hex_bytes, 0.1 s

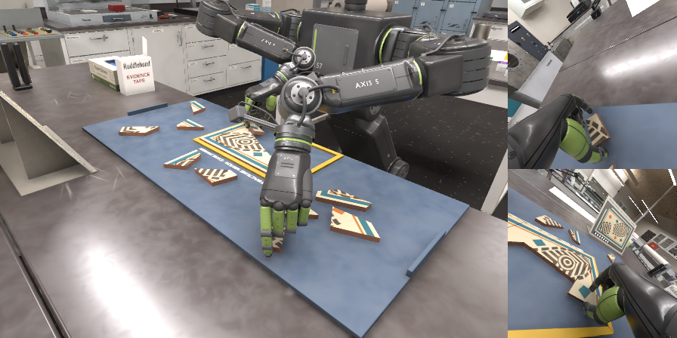R 9 367 904, -23 97 -9, -90 -25 -36, 11, tips 15 29 124, 15 65 125, 6 45 62, -10 42 56, -22 41 51. L 42 371 442, 0 100 -1, 22 1 98, 47, tips 15 -4 125, 15 -90 125, 6 -44 74, -10 -40 66, -22 -39 60. Base. Camera 399, 1 49 87, 100 -2 0

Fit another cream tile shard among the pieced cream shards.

7F880B806800800800FFF800800800800800800800800800800800800800800800800800800800800800826800800800800800800800800800800800800800800800800800800
